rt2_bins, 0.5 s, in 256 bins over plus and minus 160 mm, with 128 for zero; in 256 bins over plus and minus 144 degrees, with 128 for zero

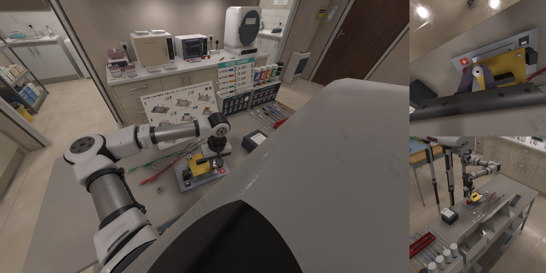R 454 -327 92, 0 0 -100, 45 89 0, 22. Base. Camera 230 -56 597, 53 -49 -69, -68 -73 0

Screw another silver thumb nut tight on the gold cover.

0 128 127 128 129 128 72 215 128 128 128
